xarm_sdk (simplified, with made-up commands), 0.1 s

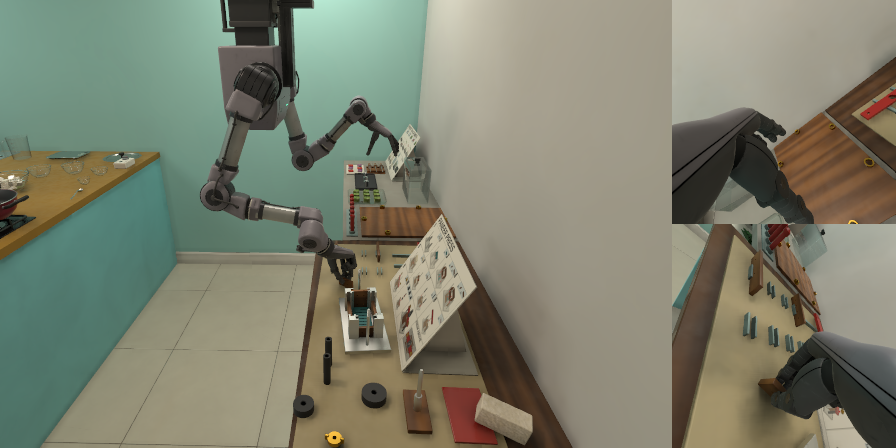R 307 -262 38, 29 -20 -94, 59 81 0, 6, tips 15 33 125, 21 54 127, 5 54 126, -11 40 66, -27 37 59. L 450 280 335, 0 0 -100, -100 0 0, 96, tips 15 12 123, 26 -105 124, 5 -106 125, -16 -106 122, -40 -102 103. Base. Camera 332 -1458 788, -4 91 -41, 100 5 0
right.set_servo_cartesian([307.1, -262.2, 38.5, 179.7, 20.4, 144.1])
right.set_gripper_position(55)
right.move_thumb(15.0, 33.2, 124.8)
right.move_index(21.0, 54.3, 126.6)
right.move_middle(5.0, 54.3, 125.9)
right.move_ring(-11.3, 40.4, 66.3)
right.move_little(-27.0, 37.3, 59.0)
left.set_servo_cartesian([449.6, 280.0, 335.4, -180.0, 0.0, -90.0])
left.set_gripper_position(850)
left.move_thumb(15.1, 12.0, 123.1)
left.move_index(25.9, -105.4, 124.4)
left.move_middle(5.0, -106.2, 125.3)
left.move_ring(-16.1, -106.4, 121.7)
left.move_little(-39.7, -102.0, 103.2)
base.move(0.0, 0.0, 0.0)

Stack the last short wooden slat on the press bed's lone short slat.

right.set_servo_cartesian([307.0, -262.5, 38.0, 179.8, 20.4, 144.1])
right.set_gripper_position(0)
right.move_thumb(17.0, 55.2, 115.8)
right.move_index(20.0, 44.3, 121.6)
right.move_middle(5.0, 46.3, 120.9)
right.move_ring(-11.3, 40.4, 63.3)
right.move_little(-27.0, 37.3, 56.0)
left.set_servo_cartesian([449.5, 279.9, 335.4, -180.0, 0.0, -90.0])
left.move_thumb(15.0, 12.0, 123.1)
base.move(0.0, 0.2, 0.0)
